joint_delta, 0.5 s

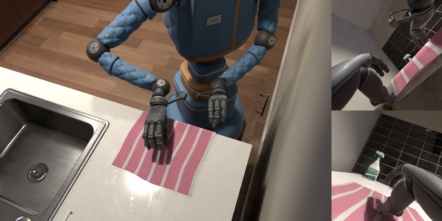R joints 13 69 -33 121 -31 -69 113, 539 -459 955, 74 -24 -63, 47 -48 74, 57, tips 17 10 123, 27 84 125, 6 83 124, -16 84 121. L joints 41 -11 -84 61 -92 -55 117, 512 -234 900, 86 -43 -26, -19 20 -96, 57, tips 17 -10 124, 27 -83 124, 6 -84 125, -16 -84 121. Torso joints 343. Camera 990 -549 1817, -55 15 -82, 38 92 -8

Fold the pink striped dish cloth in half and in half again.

R501491498474489518509501t500499500i500500500m500499500r500500500 L500499500498500500502501t500500500i500500500m500500500r500500500
